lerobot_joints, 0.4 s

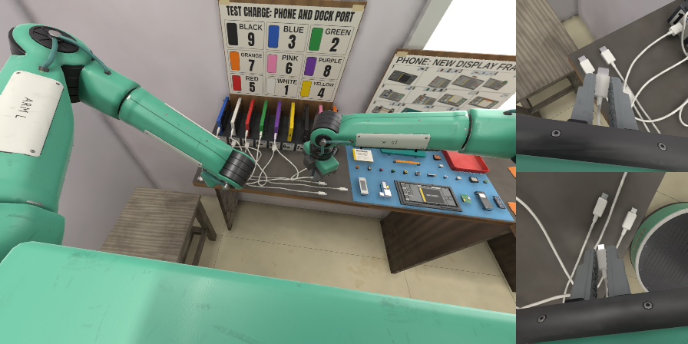R joints 89 31 -109 105 -99 76 -45, 544 -122 71, 4 -8 -100, -86 -52 1, 11. L joints 98 26 -128 124 -125 98 -26, 502 211 100, 46 54 -71, 76 -65 0, 15. Torso joints 649. Base. Camera 128 11 631, 58 8 -81, 14 -99 0
{"right_j1.pos": 89.3, "right_j2.pos": 31.0, "right_j3.pos": -108.8, "right_j4.pos": 105.1, "right_j5.pos": -99.4, "right_j6.pos": 75.5, "right_j7.pos": -44.9, "right_grip.pos": 10, "left_j1.pos": 98.3, "left_j2.pos": 25.7, "left_j3.pos": -127.6, "left_j4.pos": 123.9, "left_j5.pos": -125.4, "left_j6.pos": 97.9, "left_j7.pos": -25.7, "left_grip.pos": 13, "t1.pos": 649.1, "forward.pos": 0.0, "left.pos": 0.0, "turn_left.pos": 0.0}

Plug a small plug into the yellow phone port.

{"right_j1.pos": 83.4, "right_j2.pos": 45.4, "right_j3.pos": -102.2, "right_j4.pos": 114.1, "right_j5.pos": -97.1, "right_j6.pos": 52.3, "right_j7.pos": -75.1, "right_grip.pos": 0, "left_j1.pos": 104.2, "left_j2.pos": 23.1, "left_j3.pos": -129.2, "left_j4.pos": 122.0, "left_j5.pos": -134.6, "left_j6.pos": 83.6, "left_j7.pos": -45.1, "left_grip.pos": 0, "t1.pos": 649.0, "forward.pos": 0.2, "left.pos": 0.0, "turn_left.pos": 0.0}
